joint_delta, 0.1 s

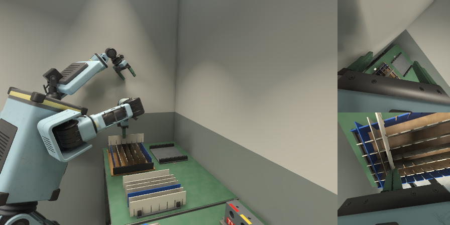R joints 129 13 -107 83 -73 78 98, 528 -33 128, 0 0 -100, -53 -85 0, 1. L joints 148 -3 -65 24 74 -92 35, 665 66 540, 61 -18 -77, 2 -97 25, 110. Torso joints 433. Base. Camera -339 -1067 580, 79 59 -20, 60 -80 3

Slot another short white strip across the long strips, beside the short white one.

R482499490502485483504499 B500500500
